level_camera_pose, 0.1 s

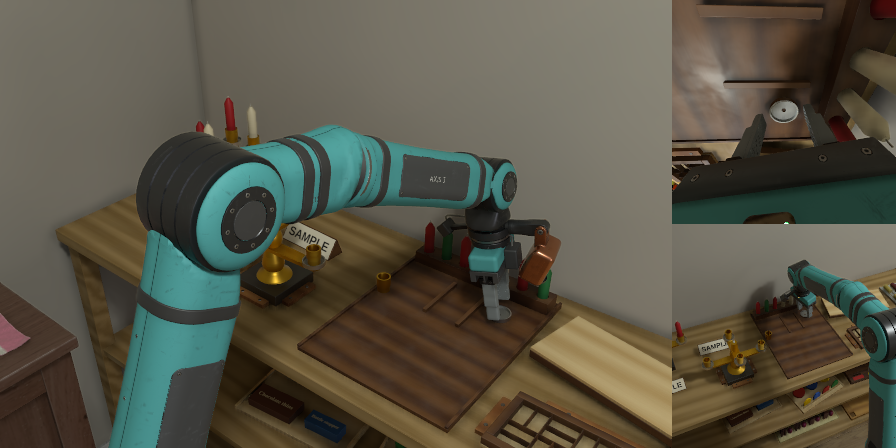R 266 747 990, 18 98 -9, 44 0 90, 53. Camera 782, -1 51 86, 100 2 0
R566687497518598491544500590053

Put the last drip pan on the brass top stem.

R567690497518598491544500590053
